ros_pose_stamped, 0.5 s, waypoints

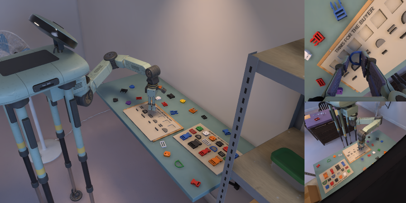R 596 -225 68, 1 1 -100, -85 -53 -1, 32. Base. Camera -369 -1257 1042, 57 61 -55, 73 -68 0
pose: {position: {x: 0.5958, y: -0.2249, z: 0.0681}, orientation: {x: -0.875, y: 0.485, z: -0.001, w: 0.004}}
gripper: {position: 0.0321}
base: {forward: 0.0000, left: 0.0000, turn_left: 0.000}

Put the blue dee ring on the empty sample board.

pose: {position: {x: 0.5534, y: -0.2946, z: 0.0472}, orientation: {x: -0.667, y: 0.745, z: -0.002, w: -0.001}}
gripper: {position: 0.0000}
base: {forward: -0.0001, left: -0.0001, turn_left: 0.000}
